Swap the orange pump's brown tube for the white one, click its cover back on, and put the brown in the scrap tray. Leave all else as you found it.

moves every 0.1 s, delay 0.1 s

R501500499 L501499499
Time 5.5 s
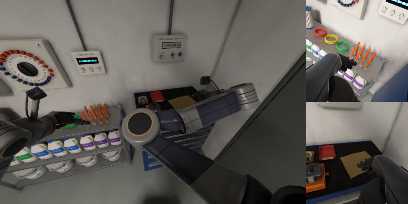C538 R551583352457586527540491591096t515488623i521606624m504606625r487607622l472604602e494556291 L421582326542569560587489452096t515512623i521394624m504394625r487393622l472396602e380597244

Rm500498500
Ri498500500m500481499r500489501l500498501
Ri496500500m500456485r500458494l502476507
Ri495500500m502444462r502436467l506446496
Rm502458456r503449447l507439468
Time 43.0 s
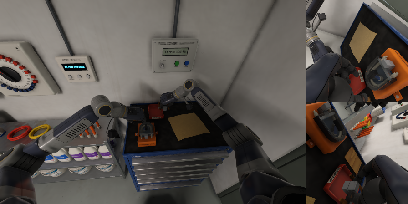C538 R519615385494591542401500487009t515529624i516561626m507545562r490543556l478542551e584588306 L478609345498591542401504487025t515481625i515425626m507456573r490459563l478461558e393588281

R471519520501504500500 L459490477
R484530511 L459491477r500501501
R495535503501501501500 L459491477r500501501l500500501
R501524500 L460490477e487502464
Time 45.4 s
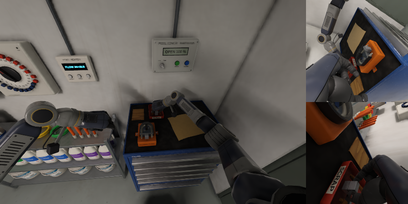C538 R508638394494590544400498492009t515529624i516561626m507545562r490543556l478542551e571595309 L445601327498591541401504487025t515481625i515425626m507456574r490460566l479461560e379590252

hold
hold
R501500498
hold
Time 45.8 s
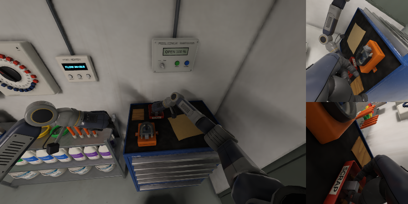C538 R508640394494590544400498492009t515529624i516561626m507545562r490543556l478542551e571595309 L445601327498591541401504487025t515481625i515425626m507456574r490460566l479461560e379590252

Rt501509498i502490497
R501499499t500501500i500499500
Rt500499500i500501500
Rt500498500i499503500
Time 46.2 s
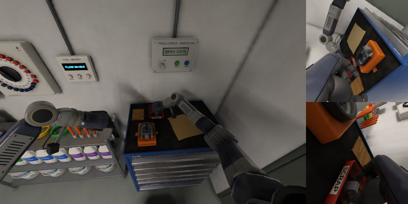C538 R508640394494590544400498492010t515528624i516561626m507545562r490543556l478542551e571596309 L445601328498591541401504487025t515481625i515425626m507456574r490460566l479461560e379590252

Rt500497500i499503500
Rt500493500i499509500m500500502r500499502l500499501
Rt500493500i500509499m500499505l501498503
Rt500497500m500497506r500498506l501498506
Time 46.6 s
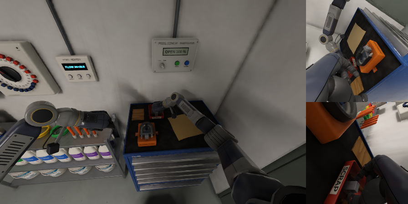C538 R508640394494590544400498492018t515523624i515568626m507545563r490542557l478542551e571596308 L445601327498591541401504487025t515481625i515425626m507456574r490460566l479461560e379590252

Rm500498508r500499504l501499503
Ri500501500m500500506
R500497499m499501505r500500502l500500502
R500493499l500500502
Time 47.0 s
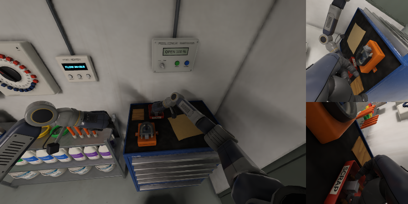C538 R508640394494590544400498492021t515521624i515573625m507543572r490541562l478540555e571596309 L445601327498591541401504487025t515481625i515425626m507456574r490460566l479461560e379590252

R501481498r500500502
R501464498r500500502l500500502
R502452496r500500502
R506450491r500500502e513480503
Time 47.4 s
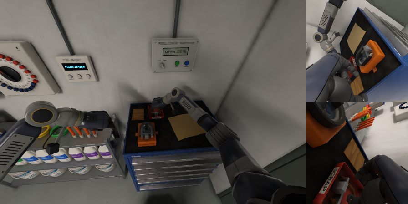C538 R507629394494590544400498492021t515522624i515573625m506543574r490541564l478540558e572593309 L445601327498591541401504487025t515481625i515425626m507456574r490460566l479461560e379590252

R513457482e522486497
R520468471l501499501e530497489
R525478462e534505482
R528484459e534508478
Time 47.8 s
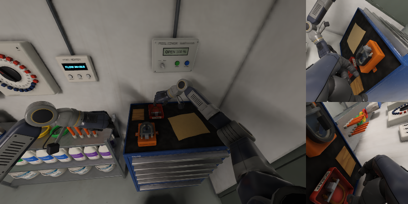C538 R514613385495589544400498492021t515522624i515573625m506543574r490541566l478539559e582588308 L445601327499591541401504487025t515481625i515425626m507456574r490460566l479461560e379591252

R528487458e532510475
R528489458e529510474
R528488458e527508473
R528488458e525508472
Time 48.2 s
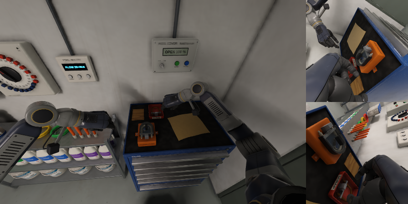C538 R526607367494589545400498492021t515522624i515573625m506543574r490541566l479539560e596592297 L445602328498591541401504487025t515481625i515425626m507456574r490460566l479461560e379591252

R527488458e523507472
R527487458e521507471
R523489466e515505476
R512495482e507502488
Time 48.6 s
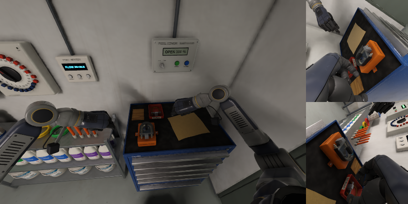C538 R537601350494589545400498492021t515522624i515573625m506543574r490541566l479539560e606595284 L445601328498591541401504487025t515481625i515425626m507456574r490460566l479461560e379591252

R502499495
R499500500499500500500
hold
hold
